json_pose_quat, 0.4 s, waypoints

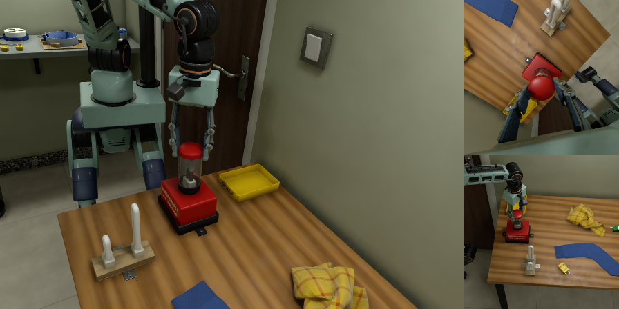R 531 130 197, 0 0 -100, -45 -89 0, 56. Camera 1152 -63 597, -77 37 -53, 37 92 11
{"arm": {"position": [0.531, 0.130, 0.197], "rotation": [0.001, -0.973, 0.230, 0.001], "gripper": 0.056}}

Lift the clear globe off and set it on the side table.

{"arm": {"position": [0.531, 0.131, 0.199], "rotation": [0.001, -1.000, -0.022, 0.000], "gripper": 0.047}}
